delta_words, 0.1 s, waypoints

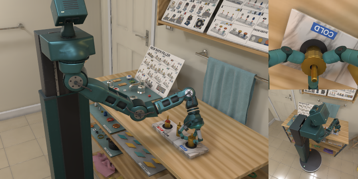R 305 845 1198, 0 100 0, -41 0 91, 34, tips 0 -25 136, 22 13 135, -22 13 135. Base. Camera 899, 1 42 91, 100 -1 0

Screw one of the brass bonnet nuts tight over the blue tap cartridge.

R right 1 cw 25 close 15t500511495i474491481m526491481 B500500500
